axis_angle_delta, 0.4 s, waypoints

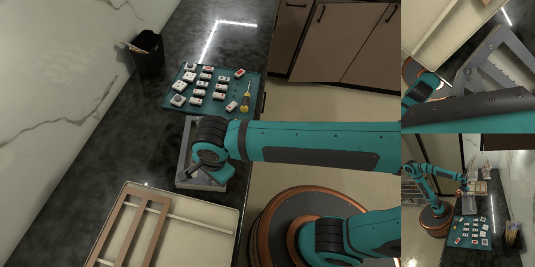R 510 -105 68, -1 0 -100, 76 -65 -1, 18. Base. Camera 513 157 692, 6 -57 -82, -100 -6 -3

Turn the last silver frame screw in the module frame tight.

position: 0.0 0.0 0.2; rotation: 0.00 0.00 1.00 58.5
base: 0.0 0.0 0.0
